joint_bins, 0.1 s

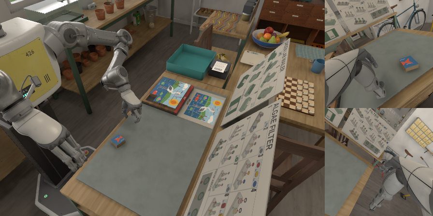R joints 73 66 -38 129 -108 102 -108, 487 -177 342, 0 0 -100, 100 0 0, 104, tips 9 -10 133, 25 112 135, 7 113 135, -11 113 131. L joints 7 67 -52 144 6 -56 78, 420 208 60, 3 -28 -96, -99 15 -8, 31, tips 14 -18 123, 16 -83 124, 7 -47 80, -11 -43 71. Torso joints 772. Base. Camera 874 -339 835, -32 63 -70, 89 46 1

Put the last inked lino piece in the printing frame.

128 128 128 128 128 128 128 255 128 128 128 128 128 128 128 128 128 128 128 128 139 116 119 127 131 116 125 78 128 128 128 128 128 128 128 128 128 128 128 128 128 128 128 128
